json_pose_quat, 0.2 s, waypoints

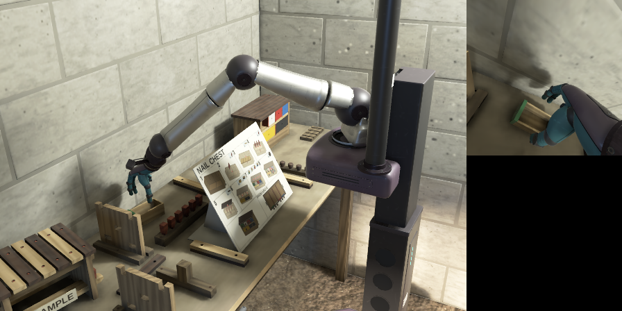R 672 313 102, 0 4 -100, 98 -20 -1, 76, tips 15 1 125, 24 92 126, 6 92 126, -10 40 66, -21 39 59. Base. Camera -397 1360 930, 50 -75 -43, -84 -54 -3
{"arm": {"position": [0.672, 0.313, 0.102], "rotation": [0.014, -0.773, -0.634, -0.013], "gripper": 0.076, "thumb": [0.015, 0.001, 0.125], "index": [0.024, 0.092, 0.126], "middle": [0.006, 0.092, 0.126], "ring": [-0.010, 0.040, 0.066], "little": [-0.021, 0.039, 0.059]}, "base": [0.000, 0.000, 0.000]}

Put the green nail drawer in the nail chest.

{"arm": {"position": [0.679, 0.329, 0.093], "rotation": [0.014, -0.763, -0.646, -0.012], "gripper": 0.075, "thumb": [0.015, 0.001, 0.124], "middle": [0.006, 0.093, 0.126], "ring": [-0.010, 0.040, 0.065]}}
